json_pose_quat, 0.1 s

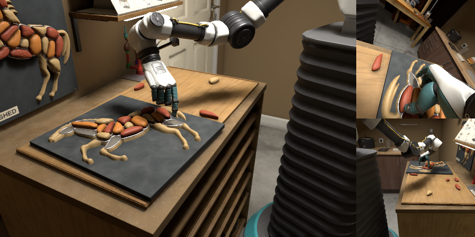R 507 -339 74, 1 0 -100, 16 99 0, 54, tips 15 -1 124, 15 94 125, 6 43 74, -10 40 66, -21 39 60. Base. Camera 1011 303 471, -57 -67 -47, -75 66 -1
{"arm": {"position": [0.507, -0.339, 0.074], "rotation": [0.003, 0.079, 0.997, 0.000], "gripper": 0.054, "thumb": [0.015, -0.001, 0.124], "index": [0.015, 0.094, 0.125], "middle": [0.006, 0.043, 0.074], "ring": [-0.010, 0.040, 0.066], "little": [-0.021, 0.039, 0.060]}, "base": [0.000, 0.000, 0.000]}

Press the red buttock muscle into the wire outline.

{"arm": {"position": [0.505, -0.357, 0.069], "rotation": [0.002, 0.076, 0.997, 0.000], "gripper": 0.055, "index": [0.014, 0.094, 0.125], "middle": [0.006, 0.044, 0.074], "little": [-0.021, 0.039, 0.059]}}
